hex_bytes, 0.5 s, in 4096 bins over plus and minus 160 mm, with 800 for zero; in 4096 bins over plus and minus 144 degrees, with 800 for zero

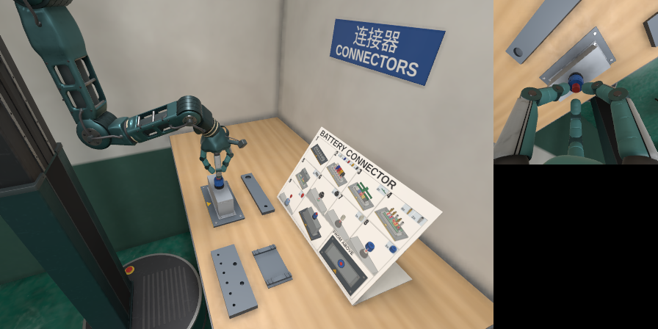R -106 489 680, 0 100 0, -76 0 -65, 24, tips 0 -20 152, 17 10 152, -18 10 152. Base. Camera 1432, -1 56 83, 100 2 0

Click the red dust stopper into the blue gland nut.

800800800800800800E838008428017C37DF80184C7D3801800800800
